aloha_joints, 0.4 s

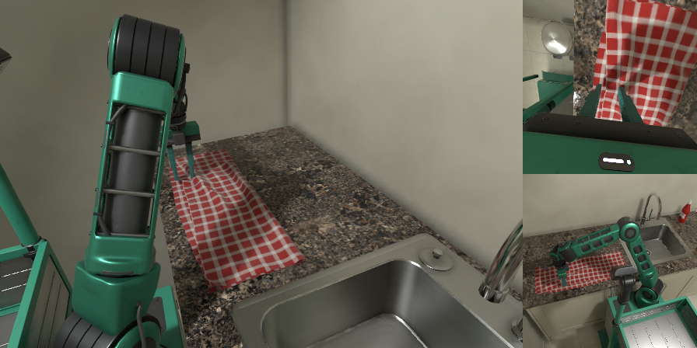R joints -39 26 46 97 36 59 -40, 467 470 944, -3 0 -100, 100 0 -3, 40. Camera 396 -430 1444, 30 81 -51, 92 -38 -5
[-0.687, 0.459, 0.800, 1.694, 0.628, 1.027, -0.693, 0.31]

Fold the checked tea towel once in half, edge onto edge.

[-0.659, 0.495, 0.832, 1.713, 0.623, 0.998, -0.682, 0.27]
